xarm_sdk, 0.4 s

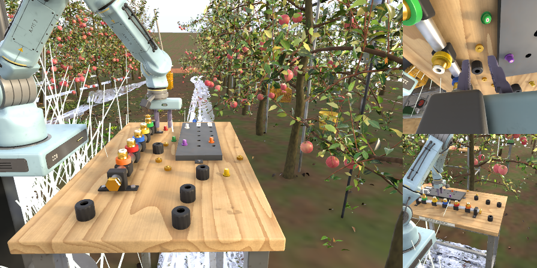R 506 40 928, 0 0 -100, 100 -5 0, 30. Camera 638 -800 1155, 1 95 -30, 100 -1 0
arm.set_servo_cartesian([505.5, 40.4, 928.3, 180.0, -0.1, 86.9])
arm.set_gripper_position(356)

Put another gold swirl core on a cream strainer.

arm.set_servo_cartesian([512.8, 29.8, 896.2, 180.1, -0.1, 89.8])
